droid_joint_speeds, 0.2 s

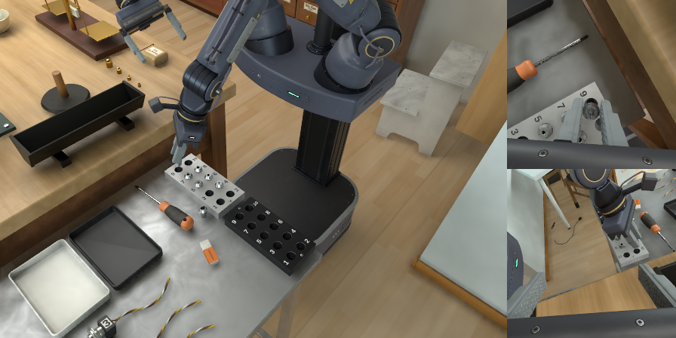R joints 6 24 -16 103 42 74 66, 435 -182 263, 4 83 -56, 96 -19 -22, 110. L joints -43 63 -35 90 41 24 135, 558 -14 81, 30 -20 -93, -55 -83 0, 20. Torso joints 539. Camera 968 593 787, -52 -45 -73, -67 74 3

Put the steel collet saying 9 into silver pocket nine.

[0.00, 0.00, 0.00, 0.00, 0.00, 0.00, 0.00, 0.00, 0.01, 0.03, 0.03, 0.00, 0.02, -0.04, -0.01, 0.87, 0.000]
